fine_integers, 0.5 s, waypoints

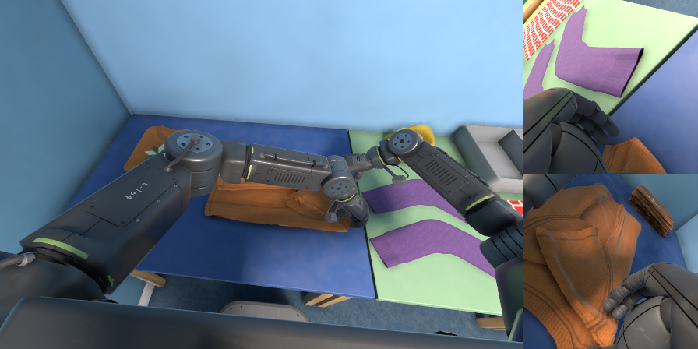R 524 -218 812, 0 8 -100, 8 99 8, 36, tips 13 15 105, 18 64 105, 3 64 105, -11 65 102, -23 66 92. L 387 -210 812, 1 9 -100, 10 99 10, 37, tips 13 -14 104, 18 -64 105, 3 -64 105, -10 -64 102, -23 -66 92. Base. Head 5 54. Camera 127 4 1380, 58 5 -81, 8 -100 0
52417,-21803,81230,1291,31361,1302,3622,1291,1509,10452,1771,6373,10483,335,6410,10495,-1064,6475,10232,-2339,6639,9156,38684,-20981,81188,1627,31285,1495,3705,1260,-1437,10430,1775,-6402,10536,312,-6402,10489,-1009,-6418,10200,-2334,-6639,9173,0,0,0,799,9486

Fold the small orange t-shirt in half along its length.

52429,-21869,79242,973,31391,1321,3637,1303,1477,10456,1768,6392,10485,338,6461,10492,-1068,6500,10228,-2333,6623,9157,38702,-21175,79209,1733,31273,1504,3746,1257,-1446,10464,1778,-6396,10539,309,-6407,10486,-1005,-6411,10203,-2331,-6656,9172,10,12,-2,799,9482
